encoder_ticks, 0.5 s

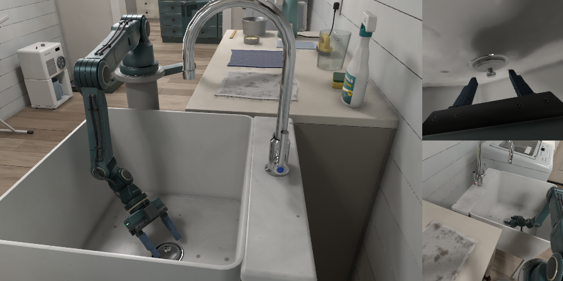R joints 42 92 86 -45 -24 -66, 490 -199 585, 74 19 -64, -25 97 0, 69. Camera 1085 -481 1278, -70 52 -49, 60 80 -1
2530,3093,3032,1540,1780,1294,69

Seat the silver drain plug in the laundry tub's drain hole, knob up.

2531,2914,3203,1542,1786,1299,110
